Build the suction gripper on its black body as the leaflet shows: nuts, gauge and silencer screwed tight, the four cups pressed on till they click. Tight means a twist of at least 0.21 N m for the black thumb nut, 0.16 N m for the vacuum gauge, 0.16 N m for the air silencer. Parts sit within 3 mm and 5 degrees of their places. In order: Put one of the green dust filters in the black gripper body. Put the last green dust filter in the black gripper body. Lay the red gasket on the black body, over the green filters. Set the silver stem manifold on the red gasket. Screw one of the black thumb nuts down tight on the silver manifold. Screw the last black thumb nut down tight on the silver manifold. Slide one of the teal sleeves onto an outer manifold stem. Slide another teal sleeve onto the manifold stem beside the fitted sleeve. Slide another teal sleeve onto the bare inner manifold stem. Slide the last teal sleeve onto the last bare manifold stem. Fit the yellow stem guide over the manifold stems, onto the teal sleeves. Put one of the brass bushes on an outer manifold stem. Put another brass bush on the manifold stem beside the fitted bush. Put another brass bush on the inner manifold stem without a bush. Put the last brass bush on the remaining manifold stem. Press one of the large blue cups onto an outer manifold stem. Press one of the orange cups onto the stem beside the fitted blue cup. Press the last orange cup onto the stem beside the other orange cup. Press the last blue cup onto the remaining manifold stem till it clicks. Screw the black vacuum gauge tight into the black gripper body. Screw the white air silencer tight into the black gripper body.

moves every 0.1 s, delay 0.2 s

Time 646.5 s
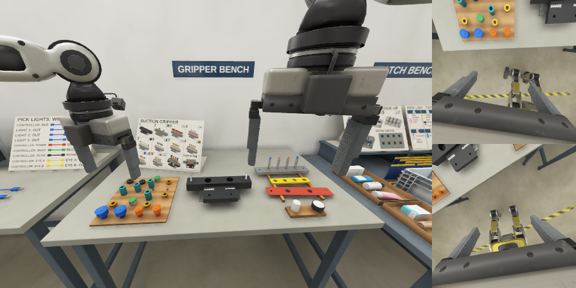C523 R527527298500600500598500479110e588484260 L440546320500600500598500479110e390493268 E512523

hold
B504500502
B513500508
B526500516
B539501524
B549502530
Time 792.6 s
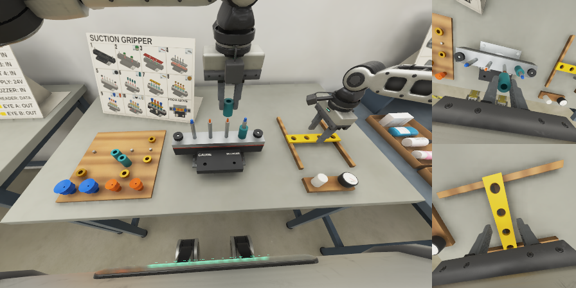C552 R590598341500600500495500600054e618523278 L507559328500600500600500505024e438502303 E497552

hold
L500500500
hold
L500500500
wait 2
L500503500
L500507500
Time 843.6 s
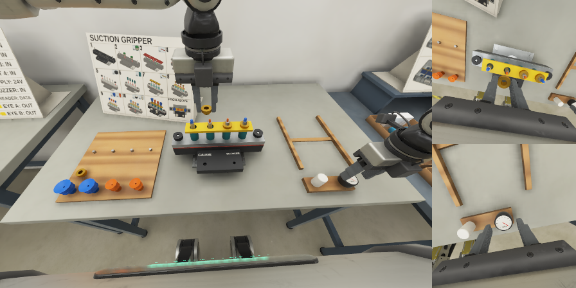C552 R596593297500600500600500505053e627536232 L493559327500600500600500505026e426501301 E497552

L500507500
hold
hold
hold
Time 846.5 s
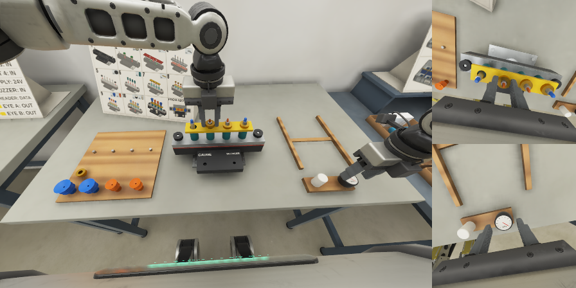C552 R596593297500600500600500505053e628536232 L494572327500600501600500505026e427507304 E497552

hold
L501502499
L501500499
L501497499
L501495499
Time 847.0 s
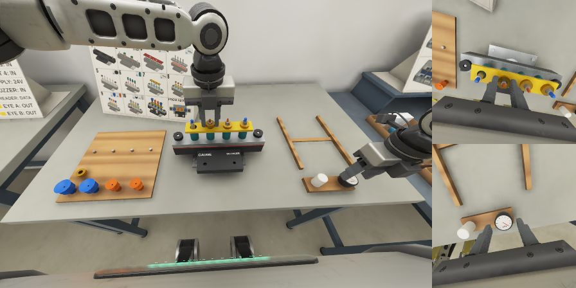C552 R596593297500600500600500505053e628536232 L494572327500600501600500505026e427507303 E497552

hold
hold
hold
hold
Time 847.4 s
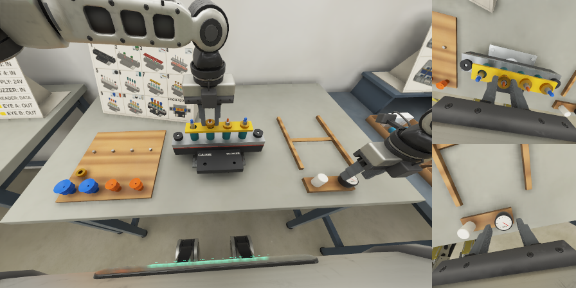C552 R596593297500600500600500505053e628536232 L494571327500600501600500505026e427507303 E497552

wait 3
L501499499502500499500e499494498
L501500499504500500500e499493498
L501500500505500500500
L501500500504500500500
hold
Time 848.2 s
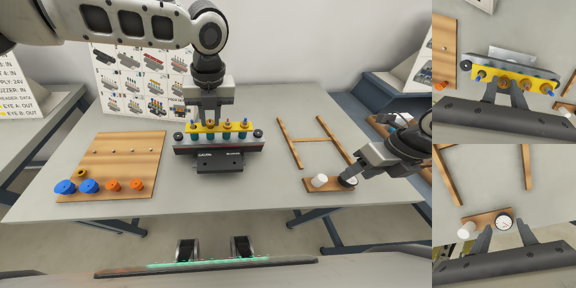C552 R596593297500600500600500505053e628536232 L494571327499600506600500505026e427505303 E497552

L501501500
L501504500
L501508500
L501506500
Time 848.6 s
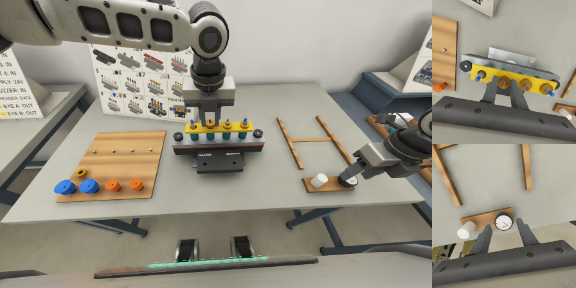C552 R596593297500600500600500505053e628536232 L494572327499600507600500505026e426505303 E497552

hold
hold
L501500500501500500512
hold
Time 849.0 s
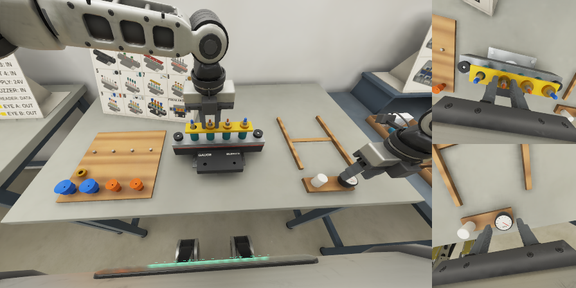C552 R596593297500600500600500505053e628536232 L494573327499600507600500505026e427506303 E497552

L500500500
hold
L499498500
L500491500
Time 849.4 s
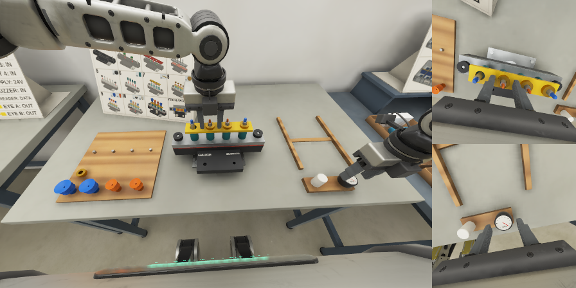C552 R596593297500600500600500505053e627536232 L494573327499600508600500505038e427506303 E497552

L499482500
L493478499
L486478497499500500500
L474479494
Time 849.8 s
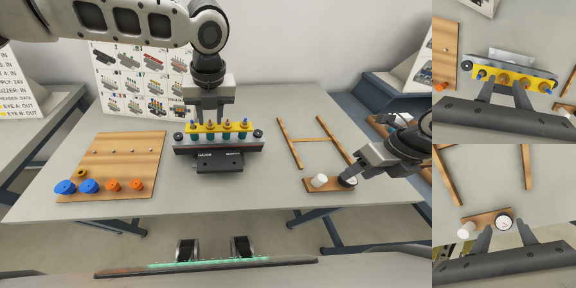C552 R596593297500600500600500505053e627536232 L493567327499600508600500505038e425503302 E497552

L463481492499500500500e465491483
L454485490e459494479
L449489488498500500500e454499475
L447494488e455504473
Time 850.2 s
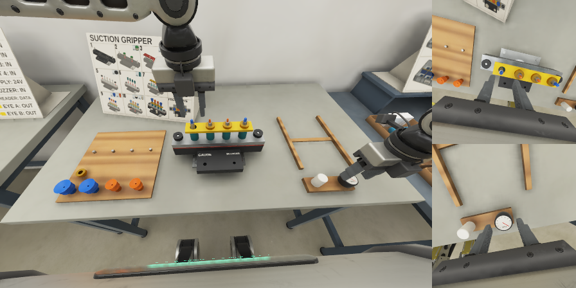C552 R596593297500600500600500505053e627536232 L478559324500600507600500505038e411499295 E497552

L447497488e457507470
L447500488498500501500e458510467
L447502488e461513465
L446505489e465517464
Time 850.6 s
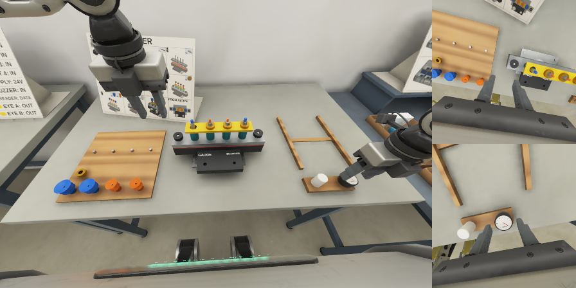C552 R596593297499600500600501505053e627536232 L455557318500600505600500505038e392502282 E497552

L447507489499500500500e468517461
L448510488498500500500
L448513488
L449516489498499501500
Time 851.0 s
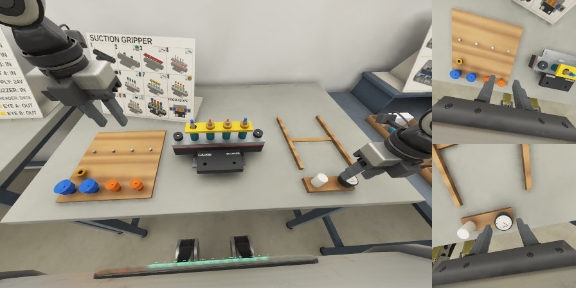C552 R596593297499600500600501505053e627536232 L432560313501600504600499504038e377510265 E497552

L450519489498499501503
L452523490
L454528490499500500500
L459532491
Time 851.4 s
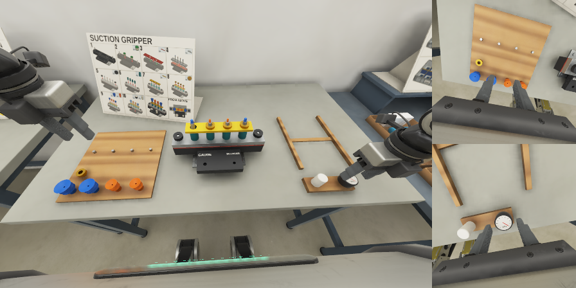C552 R596593297499600500600501505053e627536232 L413567309500600501600500505041e371517252 E497552

L464536492
L472540494499500501500
L480540496
L489534498
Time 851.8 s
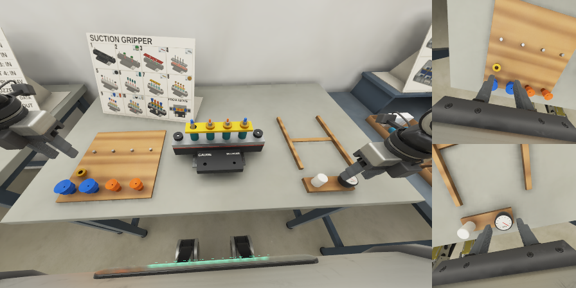C552 R596593297500600500600500505053e627536232 L395584305500600500600500505041e368526238 E497552

L495527498
L499519499
L500513500
L500506501
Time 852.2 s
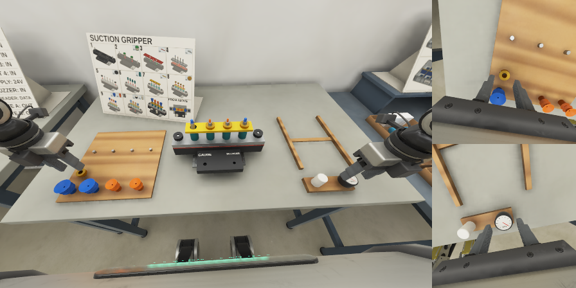C552 R596593297500600500600500505053e627536232 L392596304500600500600500505041e368527237 E497552

hold
hold
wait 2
L501506500
L501512500
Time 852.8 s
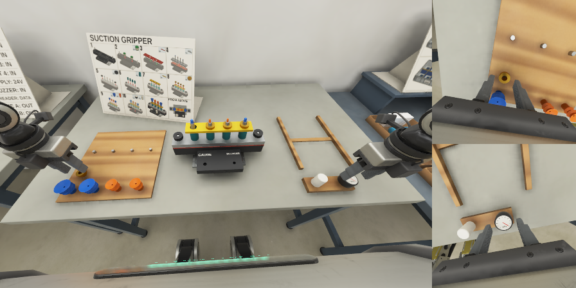C552 R596593297500600500600500505053e627536232 L392598304500600500600500505041e368527238 E497552

L500513501
L500509501
L500505500
hold
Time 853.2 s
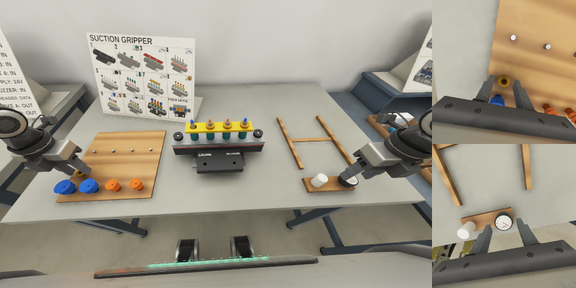C552 R596593297500600500600500505053e627536232 L392602304500600500600500505041e369527239 E497552

hold
L500500500500500500478
hold
hold
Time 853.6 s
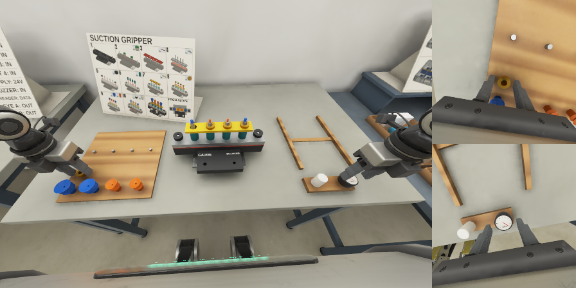C552 R596593297500600500600500505053e627536232 L392603304500600500600500505025e369527239 E497552

hold
L500500500500500500493
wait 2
L501490500
L502480500
L507474502
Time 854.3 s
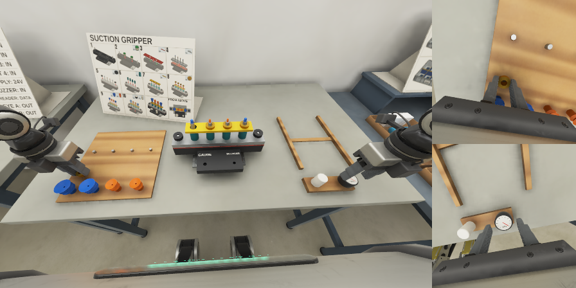C552 R596593297500600500600500505053e628536232 L392601304500600500600500505024e369527239 E497552

L516472504
L528470507
L537469509e504487522
L543471511e505482529
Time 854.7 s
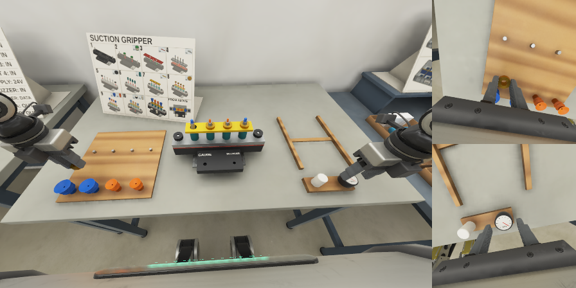C552 R596593297500600500600500505053e628536232 L399589306500600500600500505024e369526241 E497552

L546474512
L547477511
L548478512
L549479512
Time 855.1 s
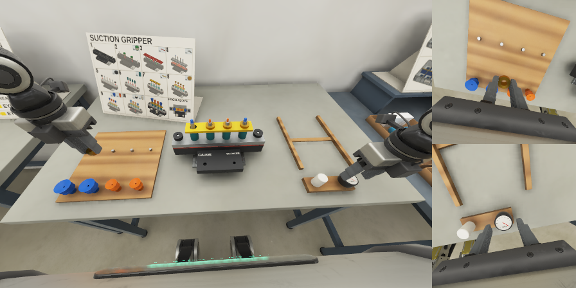C552 R596593297500600500600500505053e627536232 L419577311499600500600501505024e372518256 E497552

L549481512
L549482512e526481538
L550483513e530480537
L550484513e533482535
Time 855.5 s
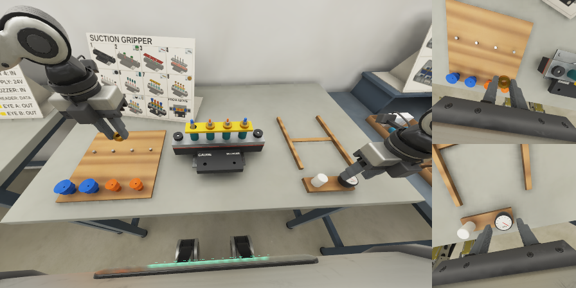C552 R596593297500600500600500505053e628536232 L440569316499600499600501505024e382511273 E497552

L551486513e536485533
L551487512e539488531
L550488512e540489527
L546491511e539491523
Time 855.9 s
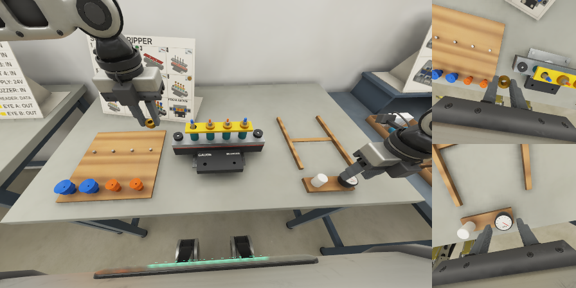C552 R596593297500600500600500505053e627536232 L462563322500600499600501505024e398504288 E497552

L540494510e535494518
L530499508
L519503505
L509507502
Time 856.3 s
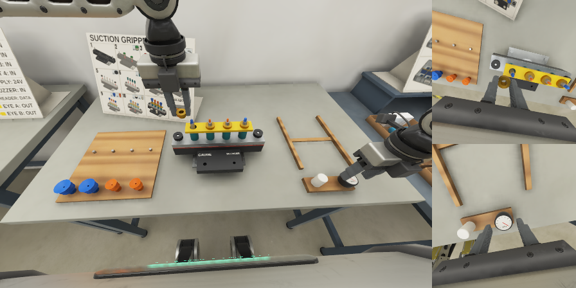C552 R596593297500600500600500505053e627536232 L479560326499600499600501505024e413501297 E497552

L503510501
L500507500
hold
hold
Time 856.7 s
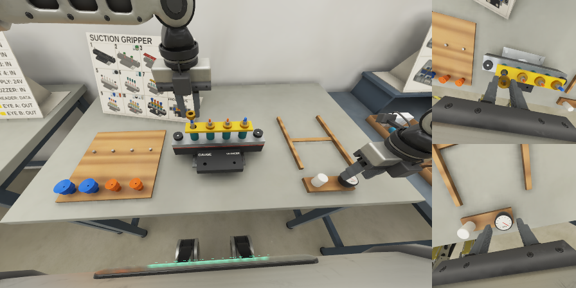C552 R596593297500600500600500505053e627536232 L482563326500600500600500505024e416502298 E497552

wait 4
L500503500
L500507500
L500509500
L500508500
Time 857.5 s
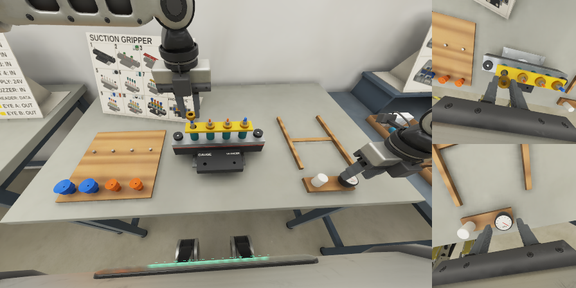C552 R596593297500600500600500505053e627536232 L482564326500600500600500505024e415503298 E497552

L500507500
L500507500
hold
hold
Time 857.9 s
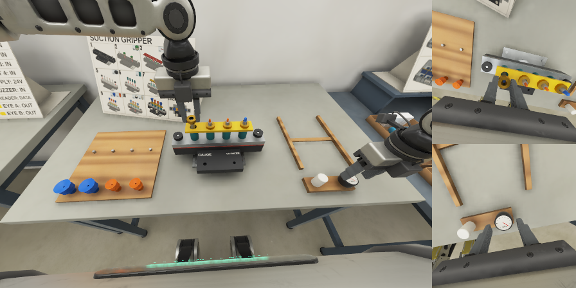C552 R596593297500600500600500505053e627536232 L482567326500600500600500505024e415505299 E497552

hold
L500502501
L501504501
hold
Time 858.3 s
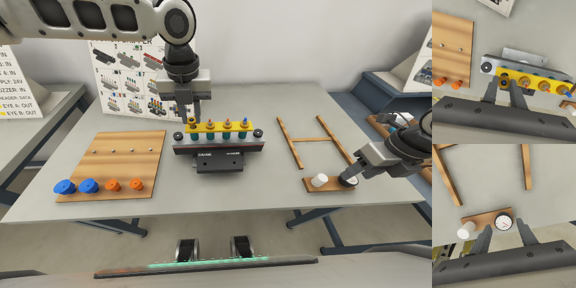C552 R596593297500600500600500505053e627536232 L482568327500600500600500505024e415505299 E497552

L500501500
L500504500
L500509500
L500510500
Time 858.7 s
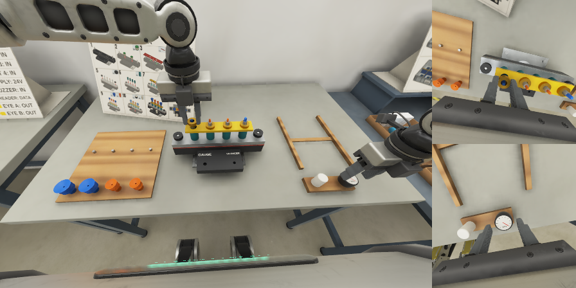C552 R596593297500600500600500505053e627536232 L482570327500600500600500505024e416506299 E497552

L500508500
hold
hold
hold
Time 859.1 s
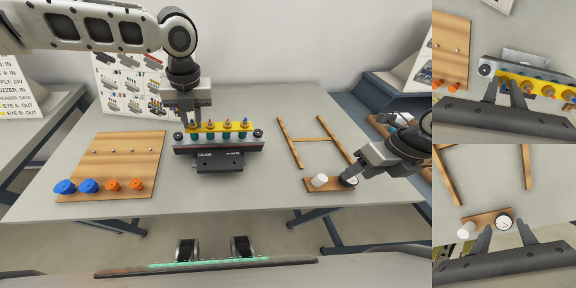C552 R596593297500600500600500505053e627536232 L482573327500600500600500505024e416507300 E497552

L500500500500500500514
hold
hold
hold
hold
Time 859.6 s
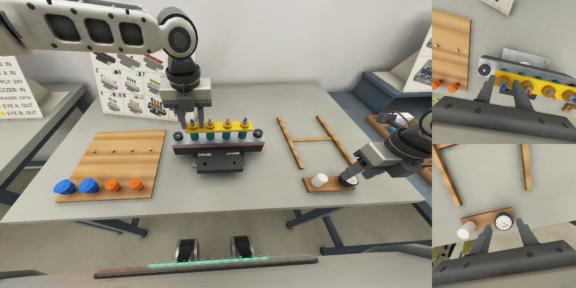C552 R596593297500600500600500505053e627536232 L482573327500600500600500505038e416507300 E497552

hold
L500490500
L499480500e499488496
L494475497e494485493
L486475494500500500503e487487490
L475476489500500500503
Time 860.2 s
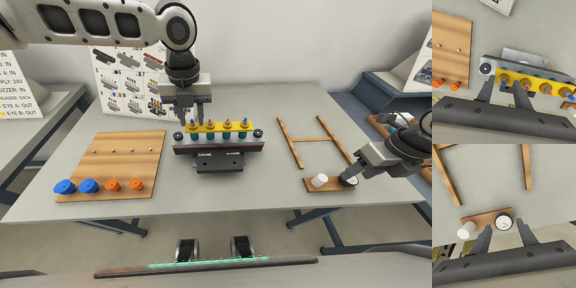C552 R596593297500600500600500505053e627536232 L481568327500600500600500505038e414504298 E497552

L465478483
L458482479
L453487478500500500503
L451493477e458504463
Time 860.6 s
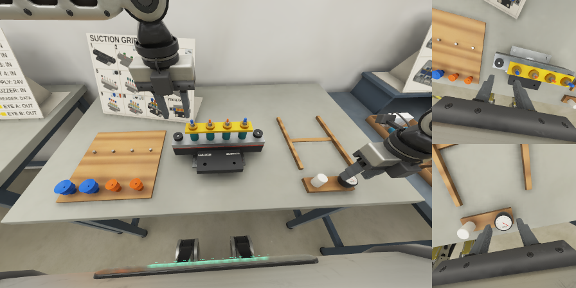C552 R596593297500600500600500505053e627536232 L469558321500600500600500505041e401501289 E497552

L450497476500500500503e460508460
L450502476e462514458
L450506477
L451511477499500501500
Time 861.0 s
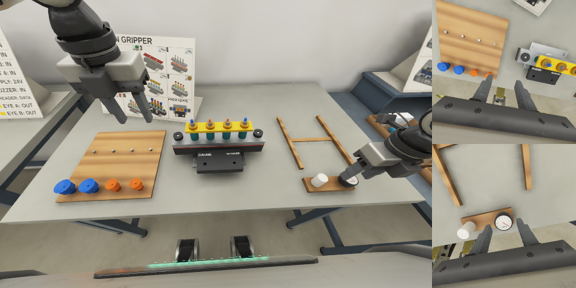C552 R596593297499600500600501505053e627536232 L448555311501600501600499505047e383505272 E497552

L452515477499500501504
L454522478
L456527479
L462533482
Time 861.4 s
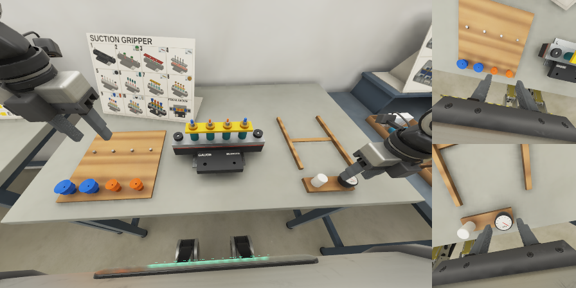C552 R596593297499600500600501505053e627536232 L427560301501600501600499505051e371516251 E497552

L468538485
L476541489
L483542492
L491536495
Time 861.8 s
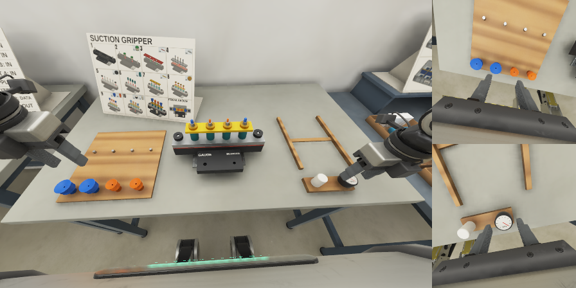C552 R596593297499600500600500505053e627536232 L412575293500600500600499505051e368526234 E497552

L496528498
L499519500
L500513500
L500506500
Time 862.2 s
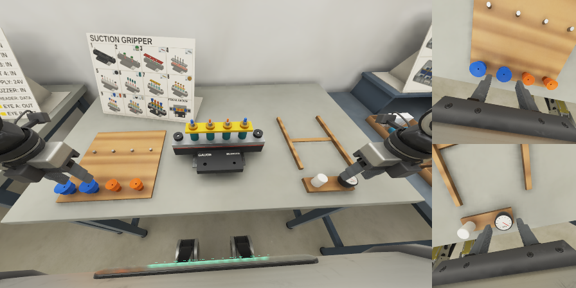C552 R596593297500600500600500505053e627536232 L408590291500600500600500505051e368528232 E497552

L500502500
hold
hold
hold
L501509500
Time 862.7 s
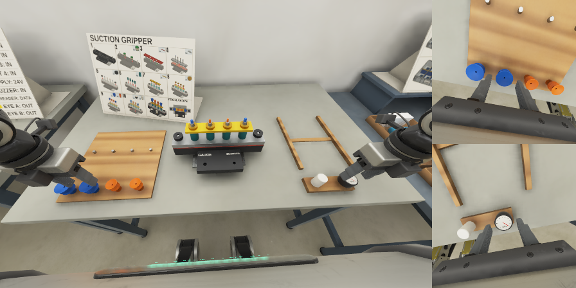C552 R596593297500600500600500505053e627536232 L408592291500600500600500505051e368528232 E497552

L501517500
L500518500
L500514500
L500508500
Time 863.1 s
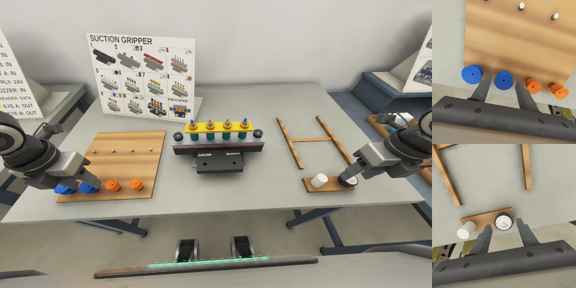C552 R596593297500600500600500505053e628536232 L409598291500600500600500505051e368528233 E497552

hold
hold
L500500500500500500478
hold
hold
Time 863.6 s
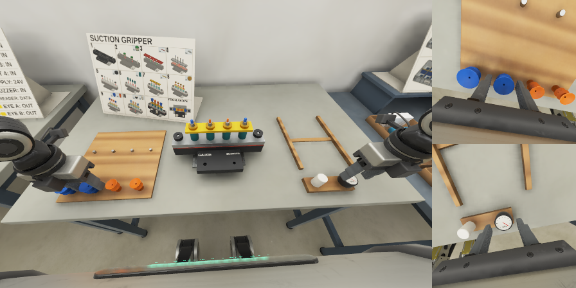C552 R596593297500600500600500505053e627536232 L409600291500600500600500505051e368528234 E497552

hold
hold
hold
L500491500
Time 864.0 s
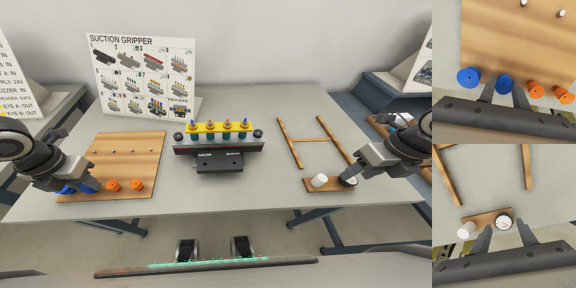C552 R596593297500600500600500505053e627536232 L409600291500600500600500505032e368528234 E497552

L501481501
L506474502
L513472504
L526471509
